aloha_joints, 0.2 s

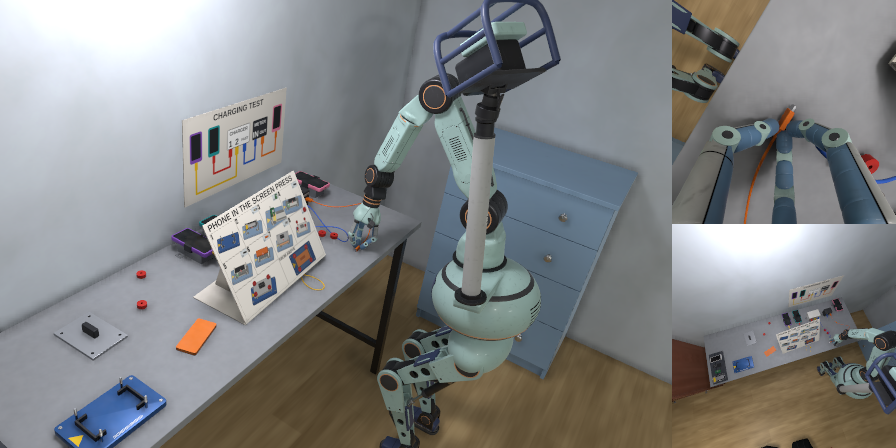R joints -3 19 134 36 18 -37, 331 66 19, 5 19 -98, 99 9 6, 5, tips 0 -15 147, 10 6 146, -4 3 146. Torso joints 229. Base. Camera -390 1551 1072, 41 -75 -51, -84 -54 11
[-0.052, 0.328, 2.331, 0.621, 0.311, -0.639, 0.04, 0.000, -0.015, 0.147, 0.010, 0.006, 0.146, -0.004, 0.003, 0.146, 0.229, 0.000, 0.000, 0.000]

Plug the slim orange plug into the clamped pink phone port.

[-0.052, 0.328, 2.331, 0.621, 0.311, -0.639, 0.11, 0.000, -0.016, 0.146, 0.013, 0.008, 0.146, -0.014, 0.008, 0.146, 0.229, 0.000, 0.000, 0.000]
